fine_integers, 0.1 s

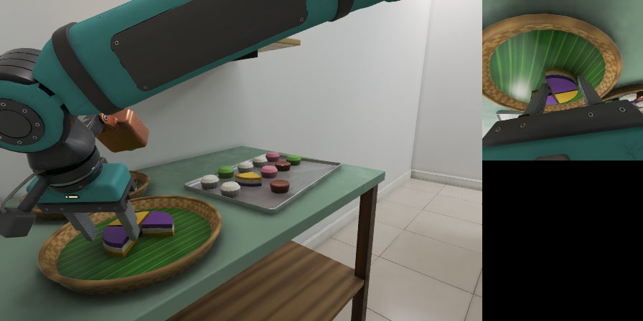R 570 578 37, 33 -27 -90, 64 77 0, 58. Camera 144 637 241, 78 -57 -25, -60 -80 -4
56951,57838,3719,9181,25530,-2063,5777

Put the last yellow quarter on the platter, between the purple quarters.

56489,56845,6344,9404,25462,-2135,5777
